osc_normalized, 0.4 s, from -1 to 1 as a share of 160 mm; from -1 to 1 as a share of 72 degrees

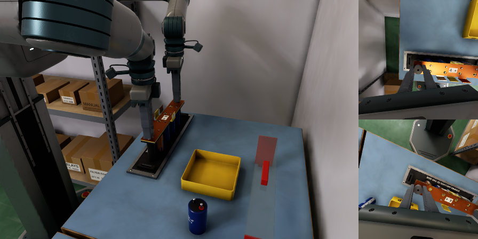R 446 -50 123, -1 0 -100, -15 99 0, 29. L 476 206 122, 0 0 -100, 12 -99 0, 28. Base. Camera 700 -665 557, -21 83 -52, 97 22 -3

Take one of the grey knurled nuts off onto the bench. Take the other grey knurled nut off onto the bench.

[-0.001, 0.000, 0.010, -0.004, 0.000, 0.674, 1.00, 0.001, -0.001, 0.011, 0.001, 0.002, 0.681, 1.00, 0.000, 0.000, 0.000]
